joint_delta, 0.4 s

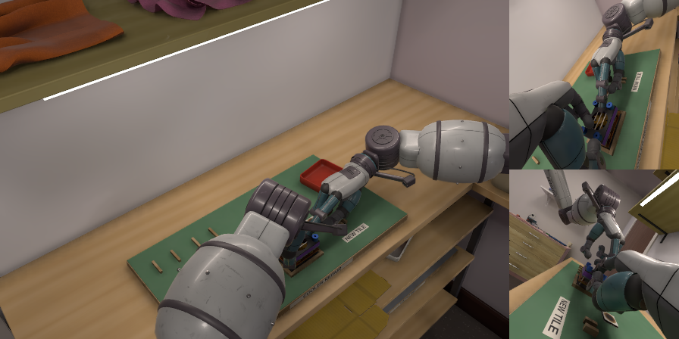R joints 53 46 -51 90 130 -56 -87, 620 -92 25, -1 61 -79, 1 79 61, 0, tips 45 96 117, 41 136 150, 8 50 80. L joints 66 45 -64 122 45 -65 27, 587 35 79, 0 0 -100, -72 69 0, 11, tips 25 -36 133, 26 -80 135, 9 -54 93. Torso joints 502. Base. Camera 135 471 799, 61 -48 -63, -64 -77 -3

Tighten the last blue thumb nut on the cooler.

R508503486503475509511500t500500500i497474505m500500500 L489497495489488512496501t500500500i500500500m500500500 B500500500
